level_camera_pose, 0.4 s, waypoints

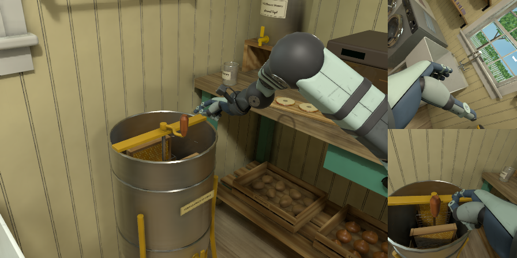R 34 424 863, -65 75 -6, -13 -4 99, 0, tips 27 66 79, 24 92 102, 5 34 53, -8 31 50. L -47 261 183, -33 -15 93, 92 -28 28, 81, tips 13 10 103, 18 -89 104, 3 -89 105, -11 -90 102. Camera 1377, 1 46 89, 100 -3 0
R509606466435575494487496599000t500500500i500500500m500500500r500500500 L488565296467485593592472528081t500500500i500500500m500500500r500500500

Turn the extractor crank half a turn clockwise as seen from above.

R504612463435575495487496599000t500500501i500501500
